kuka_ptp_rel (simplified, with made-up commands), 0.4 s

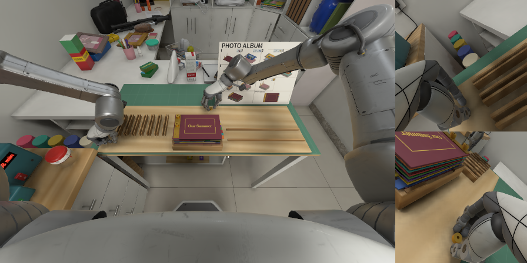R joints 94 41 -126 75 -7 43 76, 644 -75 26, 0 0 -100, -20 98 0, 19, tips 16 33 134, 26 68 136, 7 69 135, -11 44 71. L joints 97 71 -123 122 -108 84 -18, 431 385 24, 1 0 -100, 0 -100 0, 0, tips 17 -41 133, 18 -62 134, 7 -47 79, -11 -44 69. Torso joints 617. Base. Head 0 55. Camera 127 0 537, 57 0 -82, 0 -100 0

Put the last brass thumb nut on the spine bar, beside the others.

R: PTP_REL {A1 0.00, A2 0.06, A3 0.01, A4 0.10, A5 -0.03, A6 -0.05, A7 0.00}
R: GRIP(6.3)
R: SET_thumb({thumb_x 0.2, thumb_y 1.6, thumb_z 0.1})
R: SET_index({index_x -0.3, index_y -3.8, index_z -0.2})
R: SET_middle({middle_x 0.0, middle_y -5.1, middle_z 0.0})
L: PTP_REL {A1 0.06, A2 -0.01, A3 0.05, A4 -0.11, A5 0.10, A6 0.03, A7 -0.14}
L: GRIP(3.1)
